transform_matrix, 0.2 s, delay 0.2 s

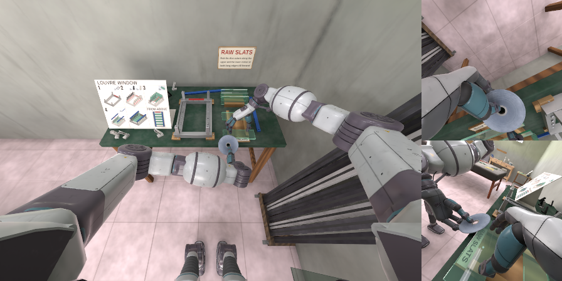R 684 -173 49, -20 0 -98, -11 99 2, 90, tips 24 1 153, 33 111 155, 10 110 152. L 565 -120 -11, 100 1 -7, 7 9 99, 3, tips 29 -42 153, 34 -67 155, 8 -64 154. Base. Head 0 54. Camera 110 3 727, 59 0 -81, 0 -100 0
right matrix: -0.974 -0.109 -0.198 0.684 -0.112 0.994 0.001 -0.173 0.197 0.023 -0.980 0.049; gripper: 0.090; thumb: 0.024 0.001 0.153; index: 0.033 0.111 0.155; middle: 0.010 0.110 0.152
left matrix: -0.016 0.070 0.997 0.565 0.996 0.091 0.010 -0.120 -0.090 0.993 -0.071 -0.011; gripper: 0.003; thumb: 0.029 -0.042 0.153; index: 0.034 -0.067 0.155; middle: 0.008 -0.064 0.154
base: 0.000 0.000 0.000
head: 0.002 0.951

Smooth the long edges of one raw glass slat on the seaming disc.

right matrix: -0.968 -0.113 -0.222 0.680 -0.118 0.993 0.013 -0.176 0.219 0.039 -0.975 0.023; gripper: 0.086; thumb: 0.021 0.006 0.154; index: 0.033 0.112 0.155; middle: 0.009 0.112 0.154
left matrix: -0.019 0.106 0.994 0.569 0.996 0.083 0.010 -0.185 -0.082 0.991 -0.107 -0.018; gripper: 0.000; thumb: 0.028 -0.079 0.138; index: 0.031 -0.052 0.149; middle: 0.008 -0.059 0.151
